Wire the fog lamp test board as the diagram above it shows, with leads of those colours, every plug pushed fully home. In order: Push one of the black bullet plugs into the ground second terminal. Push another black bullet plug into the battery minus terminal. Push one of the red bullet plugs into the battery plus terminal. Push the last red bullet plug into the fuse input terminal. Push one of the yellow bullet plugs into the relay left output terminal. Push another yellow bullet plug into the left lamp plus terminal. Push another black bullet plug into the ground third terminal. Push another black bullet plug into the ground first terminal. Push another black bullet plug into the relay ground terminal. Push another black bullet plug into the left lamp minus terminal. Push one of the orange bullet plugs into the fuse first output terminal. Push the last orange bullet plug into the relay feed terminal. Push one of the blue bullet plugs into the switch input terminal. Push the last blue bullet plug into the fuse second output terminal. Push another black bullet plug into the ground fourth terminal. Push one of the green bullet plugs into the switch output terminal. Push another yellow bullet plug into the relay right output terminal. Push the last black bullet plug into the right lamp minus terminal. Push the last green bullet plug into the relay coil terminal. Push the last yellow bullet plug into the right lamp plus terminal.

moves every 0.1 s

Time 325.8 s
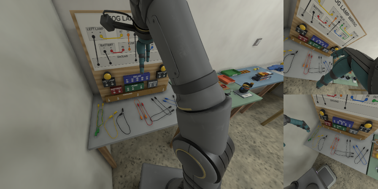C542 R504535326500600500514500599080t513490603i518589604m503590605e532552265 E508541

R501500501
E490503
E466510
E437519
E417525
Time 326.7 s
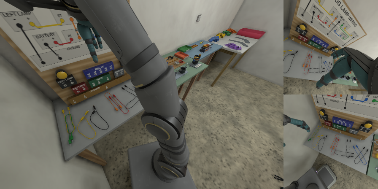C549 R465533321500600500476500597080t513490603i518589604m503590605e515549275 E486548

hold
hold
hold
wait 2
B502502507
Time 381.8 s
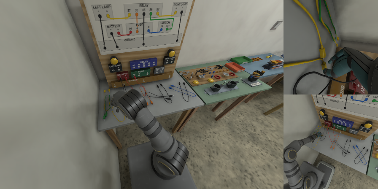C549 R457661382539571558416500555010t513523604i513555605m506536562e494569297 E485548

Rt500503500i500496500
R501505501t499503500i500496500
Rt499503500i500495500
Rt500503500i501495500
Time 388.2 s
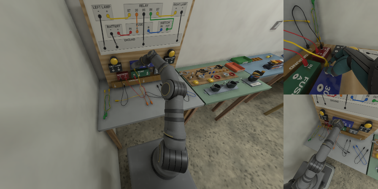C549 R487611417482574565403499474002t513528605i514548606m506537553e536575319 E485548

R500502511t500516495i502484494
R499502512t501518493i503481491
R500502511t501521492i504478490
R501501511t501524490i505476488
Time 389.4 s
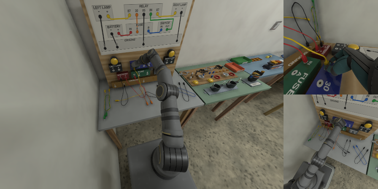C549 R487611422481574564404499473000t517531603i514549606m506537553e532584325 E485548

hold
hold
R502503505t499513495i502483493
R501503501t500499500i500499500
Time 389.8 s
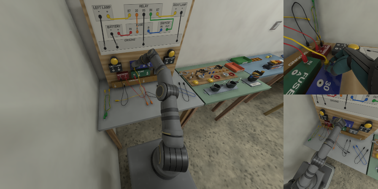C549 R487611422481574564404499473000t517531603i513550606m506537553e532584325 E485548

R500503499i501500500
R500503498t500498500i501501500
R500502497t500498500i500501499
R500500496t500497500i500501499
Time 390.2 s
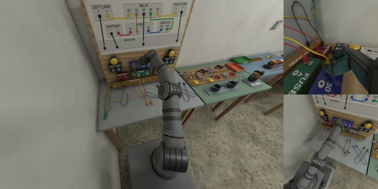C549 R487612420482574565403499474004t517528603i513552606m506537553e534580322 E485548

R501497493500501499500t498490501i499508499m500500502
R502494489499501498500t497486501i499513500m500499506
R503489480498503498500t497483501i500515500m500500504
R503486472496505499500t498489500m499500505
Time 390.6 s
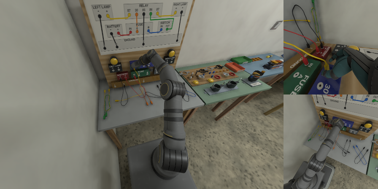C549 R487610416484575564403501476026t514513605i513566606m506537558e536575319 E485548

R499486466492509499500m499500504
R495489464489513498500t499498500m500500504
R489493466486516498500m500500502
R486496470484518498500
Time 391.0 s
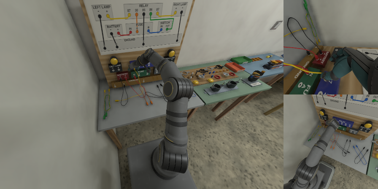C549 R486607405494582557401500489031t513510605i513569606m505537562e536564310 E485548

R484498474483519499500
R483500478483519500500
R483502479484519501500
R483503480484519502500
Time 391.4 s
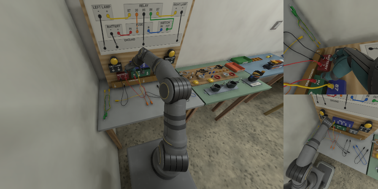C549 R481607397504591541401500510031t513510605i513569606m505537562e531559305 E485548

R483504481484519502500
R482505482484520503500
R482505482485520504500
R482505482485520505500
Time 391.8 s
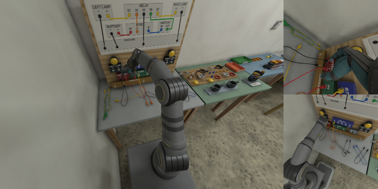C549 R475609391508597524405500532031t513510605i513569606m505537562e526558302 E485548

R483505482485519506500
R484506482485519507500
R484506482486519508500
R484506482487520508500
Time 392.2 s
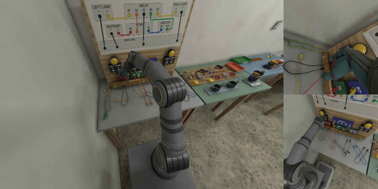C549 R469611384504600507414500551031t513510605i513569606m505537562e524557300 E485548

R484507482487520509500
R484508482487519509500
R484508482488519510500
R485510481488519511500
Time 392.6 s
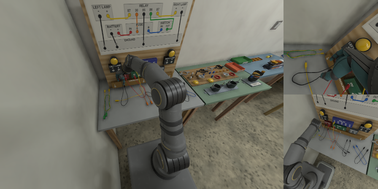C549 R464614378493600493427500568031t513510605i513569606m505537562e522555297 E485548

R485510481489520512500
R485512480489520512500
R485513481490519512500
R484515480491519513500
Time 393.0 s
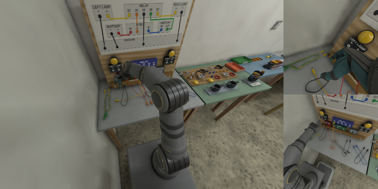C549 R458618372478596485443500582031t513510605i513569606m505537562e522553293 E485548

R484516480492519514500
R484518480492519514500
R484522480493519514500
R484525480494519514500
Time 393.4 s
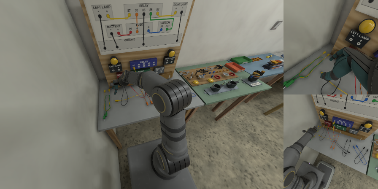C549 R452623365460590483462500592031t513510605i513569606m505537562e522551290 E485548

R484529481495518514500
R486533482496516513500
R488538484497515511500
R489545485497514509500e533524549
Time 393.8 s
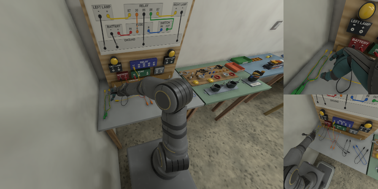C549 R447633360446583487477500597031t513510605i513569606m505537562e525552293 E485548

R488547486498513509500e537537560
R486543488499511510500e530544559
R486537489500510510500e520545551
R489530492500508509500
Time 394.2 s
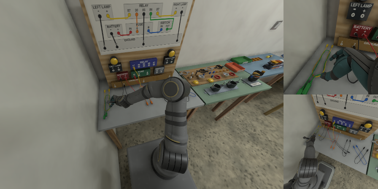C549 R443647356438578493490500599031t513510605i513569606m505537562e534564310 E485548

R492523493500506506500
R496515496
R498507498500502502500
hold
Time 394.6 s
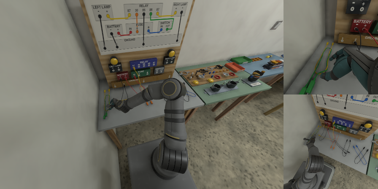C549 R441654355434575497495500600031t513510605i513569606m505537562e536572317 E485548

R500500500
hold
hold
B504498500
B514491500
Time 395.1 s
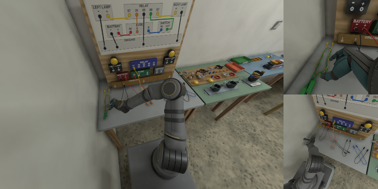C549 R441654355433574497496500600031t513510605i513569606m505537562e536572318 E485548

B526482500
B535476500
B535476500
B527482500
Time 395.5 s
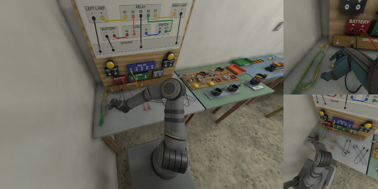C549 R441654354433574497496500600031t513510605i513569606m505537562e535572317 E485548

B513491500
hold
hold
hold
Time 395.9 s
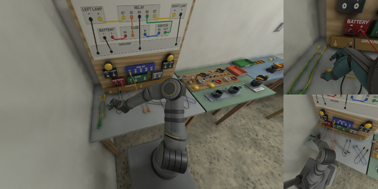C549 R441654355433574497496500600031t513510605i513569606m505537562e536572318 E485548

hold
hold
hold
R502503502t500503500i500498500
R504507504t500505500i500496500
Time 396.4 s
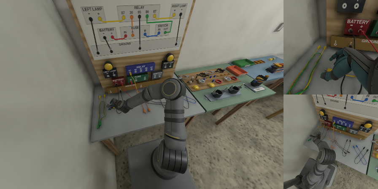C549 R441654355433574497496500600030t513510605i513569606m505537562e536572317 E485548

R506513507i500495500
R507518508t500505500i500495500
R506520507t500504500i500495500
R504520505t500504500i500495500
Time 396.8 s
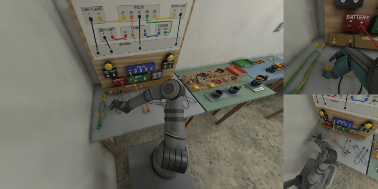C549 R442659357433574497496500600021t513516605i513563606m505537562e537576320 E485548

R503517503t500505500i500494500
R501513501500499500500i499494500
Rt499505500i499494500
Rt500505500i500494500
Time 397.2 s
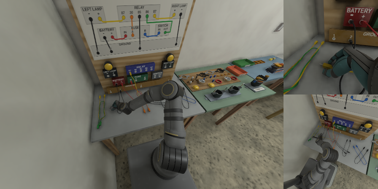C549 R443663357433574497495500600013t513521605i513556606m505537562e537580322 E485548

Rt500505500i501493500
Rt500505500i501493500
Rt499506500i500493500
Rt499506499i501493499
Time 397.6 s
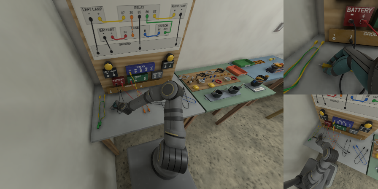C549 R443664357433574497495500600005t514526605i513549606m505537562e537581323 E485548

Ri501492498
Rt499506498i501492498
Rt500511497i502488496m500500498
Rt500515495i502485494m500500497
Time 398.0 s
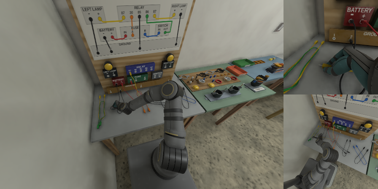C549 R443664357433574497495500600002t514527605i514547606m505537562e537581323 E485548

hold
Rm500500497
hold
hold
R498498497m500500497
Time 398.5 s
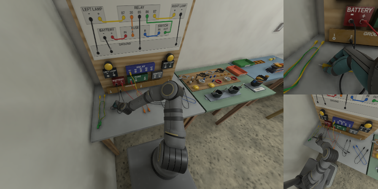C549 R443664357433574497495500600002t514527605i513546606m505537557e537580323 E485548

R495494492500501500500
R493490481500503500500t500512496i502487495
R494487471500506500500t500509498i502491497m500500498
R501488457500512500500t500507498i501492497e489485491
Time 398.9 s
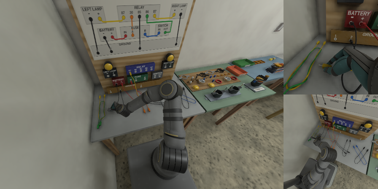C549 R441661351433574499499500600002t513527605i513546606m505537554e535578321 E485548

R508489449500518500500e486485491
R515489445500522499500m500500501e482486491
R518486448500524499500t501510497i502491497
R518480458500525499500t501511497i502490497m500501500
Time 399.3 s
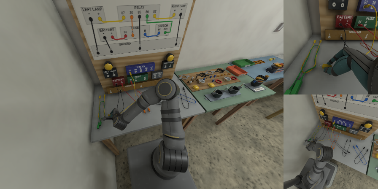C549 R445657335435574514522500598002t513527605i514547606m505537555e530573318 E485548

R517474470500526499500t501512497i502488496
R515466483500526499500t501513496i502486495m500500499
R513459493499526499500t501514496i502485494m500500499e496484485
R512453503499526499500e502484485
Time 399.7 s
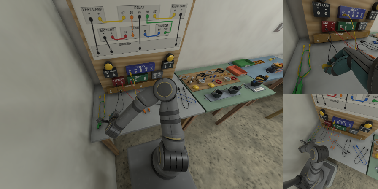C549 R450646330442575532548500588002t513527605i513546606m505538554e526568314 E485548

R510449511499526499500m500500499e504485486
R510446518499525499500e504486486
R508444523499525499500e503488487
R507444529500525500500e500490489
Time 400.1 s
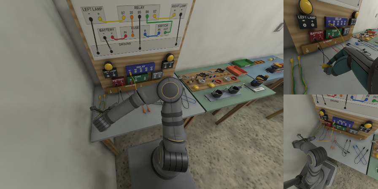C549 R453629336454576546570500571002t513527605i513546606m505538553e527563309 E485548

R507446534500526500500t501514496i502487495e495494492
R506449541500526500500t501512497i502488496e490498496
R504453548500525500500t501511497i502489496e485503501
R502461556500523499500t501512496i502487495
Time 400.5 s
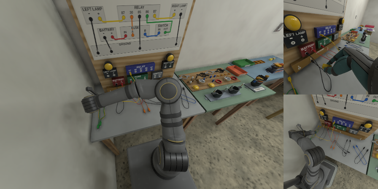C549 R455613350468576556587500549002t513527605i513546606m505538553e525562308 E485548

R500470562500521500500t502513496i503486495
R498480566500518500500t502515495i503485494
R497487567500515500500
R495496562501511500500
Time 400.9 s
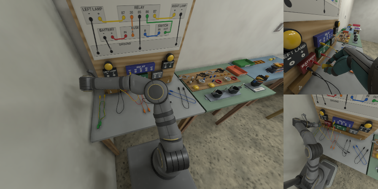C549 R455607370480577560595500531002t512527605i517546606m505538553e517568311 E485548

R494504556501508500500
R494510546
R494512536501502500500t505514496
R495511527
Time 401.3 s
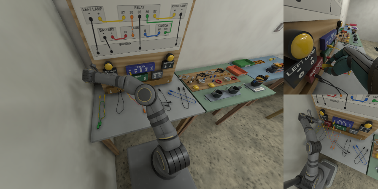C549 R453610384484577562597500525002t512527605i518546606m505538553e508576314 E485548

R496509519
R498506511
Rt504511497i498489496
Rt503508498i497492497
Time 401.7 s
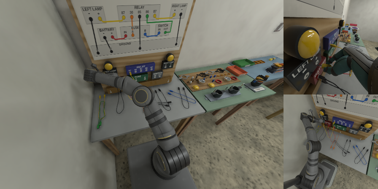C549 R452612388484577562597500525003t514527605i515546606m505538553e505580315 E485548

Ri498492497m500500501
Rt501508498i500492497m500500502
Rt500508498
hold
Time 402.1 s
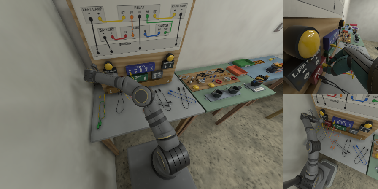C549 R452612388484577562597500525003t515526605i513546606m505538555e505580315 E485548

hold
hold
hold
hold
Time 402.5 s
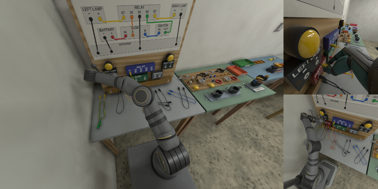C549 R452612388484577562597500525003t515526605i513546606m505538555e505580315 E485548

hold
Rt499508498
R501499501
R501499503
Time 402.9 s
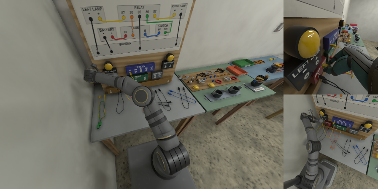C549 R452612388484577562597500525003t514526605i513546606m505538555e505580315 E485548

R501499505
R501499506
R500499507
R500499508
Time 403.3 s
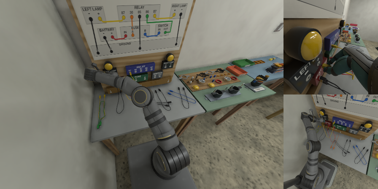C549 R452611390484577562597500525003t514526605i513546606m505538555e504581315 E485548

R500500507
hold
R500499503
Rt500510497i502490496
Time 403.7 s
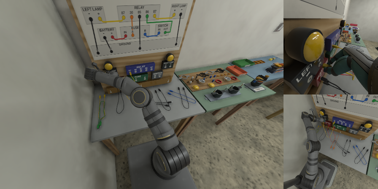C549 R452611391484577562597500525003t513527605i513547606m505538555e503582315 E485548

Rt501511497i502489496
R501500501t501512497i502487496m500500499
Rm500500498
hold
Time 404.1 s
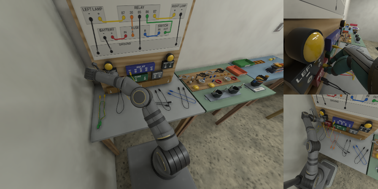C549 R452611391484577562597500525002t513527605i513547606m505538553e503582315 E485548

Ri502487495
hold
hold
R498500503t502515495i503484494
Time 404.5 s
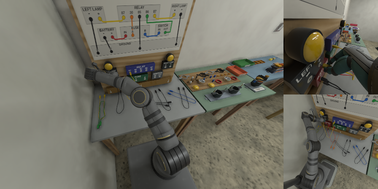C549 R452611391484577562597500525002t513527605i513546606m505538553e503582315 E485548

R497501506t503524490i505476488m500500501
R496501509t504530486i506470483
R496502511i506469481m501500500
R496502511m500500499
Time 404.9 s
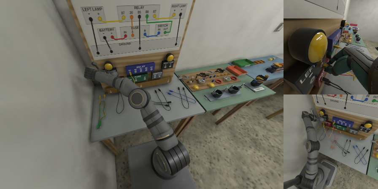C549 R451611393484577562597500525001t512529604i513547606m506538554e500584315 E485548

R495501509i507469482
R495502509
R494503509
R493504510
